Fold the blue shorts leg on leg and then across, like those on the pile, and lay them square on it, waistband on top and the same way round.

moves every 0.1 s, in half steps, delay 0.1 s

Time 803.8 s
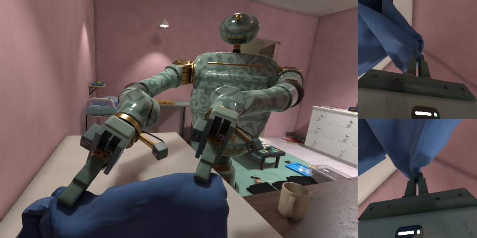C513 R463544305472546416541426446007e461520421 L508540314464543417509413451007e588508400

hold
R500496500
hold
R501496502
hold
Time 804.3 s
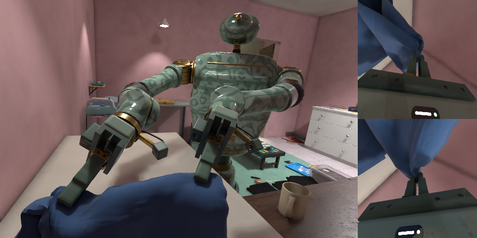C513 R463544305472546416541426447007e461520421 L508540314464543417509413451007e588508401

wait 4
R500498503 L500498503
R499504508502500499500e493494504 L500506510503498500500
R497510515503500497500 L497512518504498502500
R497512518505498496500 L496516521504498502500
R497514518505498496500 L498516523506498501500
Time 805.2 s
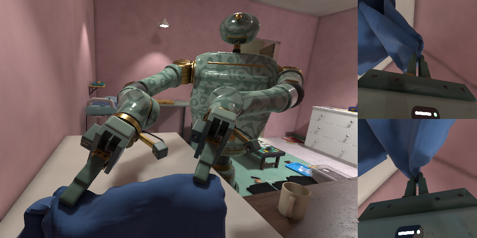C513 R462546307473548416540427445007e459519423 L508542316465545418510415449007e588509401

R498512517505498496500 L498516523507496502500
R498512517505500496500 L498516520507496502500
R497512518506500498500 L498518520506498501500
R497514518506498498500 L496516521506498501500
R498514517505498496500 L498516523506498501500
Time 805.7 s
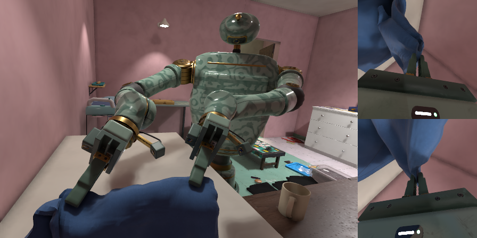C513 R462549311476552418539428442007e456520426 L507547322466549420512418444007e589512401

R497512518505500496500 L496516524507498502500
R497512518505500496500 L496518521506498501500
R498512517506498495500 L496516521506498501500
R498514517505498496500 L496518521506498501500
R498516517505500496500 L498520520506498501500
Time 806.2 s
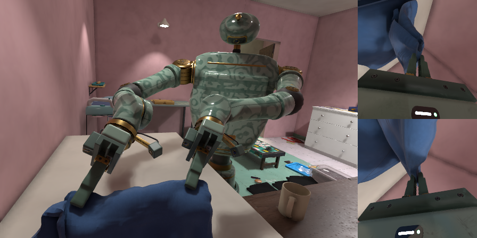C513 R461553315479557421537430439007e453521429 L506551327467553422514421440007e589515402

R500518516505500496500 L497520518504498502500
R497516515505500496500 L497518518504498502500
R498518517505500496500 L498520520506498501500
R498518517505500496500 L498520520506498501500
R498518517505500496500 L498520520506498501500
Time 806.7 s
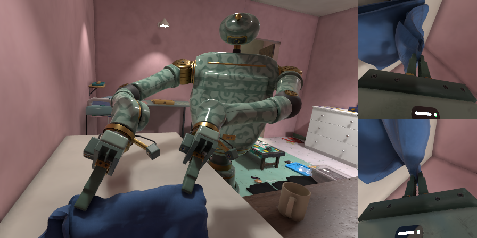C513 R460559319481561423534431436007e451523431 L505557332468557424516424437007e589518403

R498516517505500496500 L498520520504498502500
R498516517506500495500 L497520518505498503500
R498518517506500495500 L497518518506500501500
R500518516505500496500 L498520520506500501500
R500516516505498496500 L498520520506498501500
